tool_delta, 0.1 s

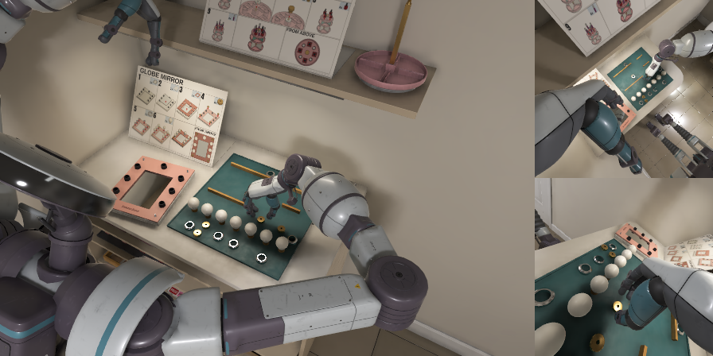R 7 963 806, 0 100 1, -95 0 32, 34, tips 21 31 153, 33 85 154, 9 85 154. L -326 429 881, -28 74 -61, -54 -65 -53, 119, tips 21 14 152, 30 -130 154, 6 -130 154. Base. Camera 1017, 2 70 71, 100 -3 0

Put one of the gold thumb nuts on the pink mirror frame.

R500501514501500500497t500501500i500499500m500499500 L500499500 B500500500
